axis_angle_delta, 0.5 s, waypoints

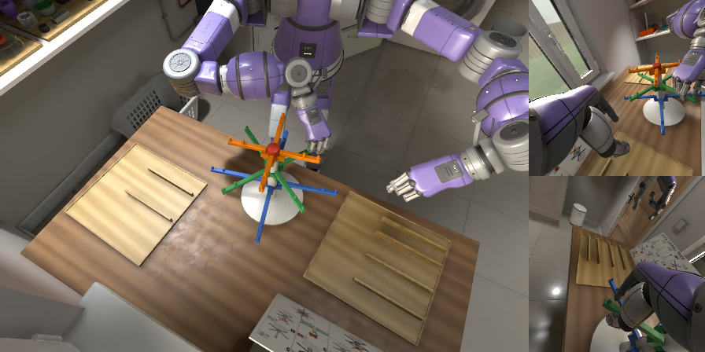R 388 50 204, 0 0 -100, 82 58 0, 14, tips 15 26 124, 15 67 125, 6 43 74, -10 40 66. L 561 238 318, -17 -21 -96, -46 88 -11, 25, tips 15 -19 125, 15 -75 125, 6 -44 74, -10 -40 66. Base. Camera 930 -16 918, -51 -8 -86, -14 99 -1

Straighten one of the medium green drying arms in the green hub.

right position: 0.0 0.0 -0.6; rotation: 0.81 0.30 0.50 0.1; gripper: 0.4; thumb: 0.0 0.6 0.0; index: 0.1 -0.9 0.0; middle: 0.0 0.0 0.0; ring: 0.0 0.0 0.0
left position: 0.0 0.0 0.0; rotation: 0.28 -0.42 0.86 0.7; gripper: 2.5; thumb: 0.0 0.0 0.0; index: 0.0 0.1 -0.1; middle: -0.1 0.0 0.0; ring: 0.0 0.0 0.0
base: 0.0 0.0 0.0
